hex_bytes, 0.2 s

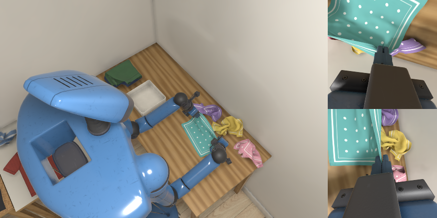R 242 1437 667, 15 70 70, 67 -59 44, 6. L 129 1434 831, 44 90 8, -53 19 83, 2. Base. Camera 2378, -4 85 52, 100 5 0

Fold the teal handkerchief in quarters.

85373E86279779C84FFFF7EE89389F7BA896802F83800800800
